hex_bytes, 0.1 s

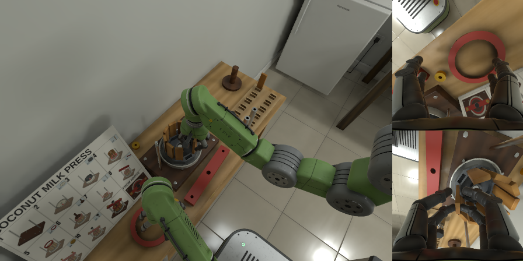R 32 774 438, 1 100 3, -94 0 34, 18, tips 18 -17 146, 18 17 147, -18 10 144, -18 -10 144. L -66 865 190, 0 100 0, -96 0 -28, 126, tips 18 74 147, 18 -74 146, -18 -74 147, -18 74 146. Base. Camera 928, 4 84 54, 100 -5 0

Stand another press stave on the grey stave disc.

80C80181D800800800DB1800800800800800800800800800800800800800800800800800800000800800800800800800800800800800800800800800800
